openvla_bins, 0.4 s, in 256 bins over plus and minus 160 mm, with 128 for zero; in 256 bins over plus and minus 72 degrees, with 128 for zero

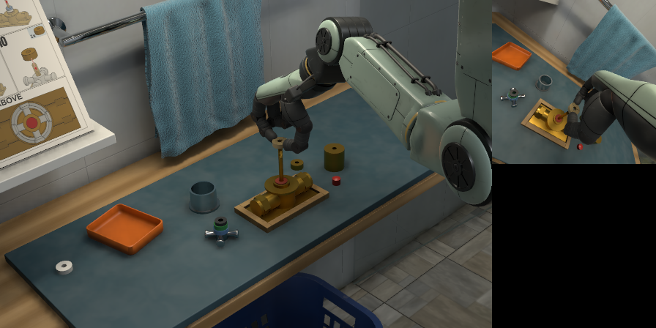R 62 -32 1317, 4 84 55, -65 -39 65, 10, tips 23 35 129, 24 75 130, 8 53 78, -13 50 70. Camera 814, -6 -85 -53

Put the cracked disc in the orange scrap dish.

89 124 117 127 125 127 0 128 128 128 128 128 128 128 129 127 128 130 127
